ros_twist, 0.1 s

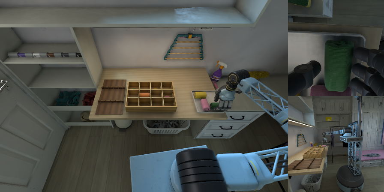R 512 -454 59, 0 0 -100, -99 15 0, 53, tips 0 -38 175, 30 38 178, 0 38 178, -30 38 178. Base. Camera 15 192 886, 62 -9 -78, -14 -99 0

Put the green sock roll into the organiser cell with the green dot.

twist: {linear: {x: 0.000, y: 0.000, z: 0.099}, angular: {x: 0.00, y: 0.00, z: 0.00}}
gripper: {position: 0.005}
thumb: {thumb_x: 0.000, thumb_y: 0.011, thumb_z: 0.008}
index: {index_x: 0.000, index_y: -0.025, index_z: -0.001}
middle: {middle_x: 0.000, middle_y: -0.024, middle_z: -0.002}
ring: {ring_x: 0.000, ring_y: -0.037, ring_z: -0.002}
cmd_vel: {linear: {x: 0.000, y: 0.000}, angular: {z: 0.00}}
